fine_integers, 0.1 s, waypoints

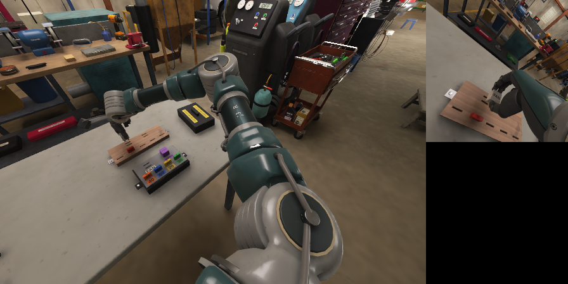R 685 -247 82, 5 -1 -100, 98 -19 5, 22, tips 15 27 124, 24 65 125, 6 64 125, -10 40 63, -21 39 56. Base. Camera 101 -70 540, 39 -57 -72, -82 -57 0
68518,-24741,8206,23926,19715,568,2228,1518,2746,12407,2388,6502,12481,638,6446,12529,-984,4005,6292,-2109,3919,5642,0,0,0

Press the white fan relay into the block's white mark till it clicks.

66975,-24484,10089,23973,19734,456,776,1792,5646,11342,2202,5228,12089,563,4983,11924,-987,4011,6083,-2021,3916,5488,-1,1,2
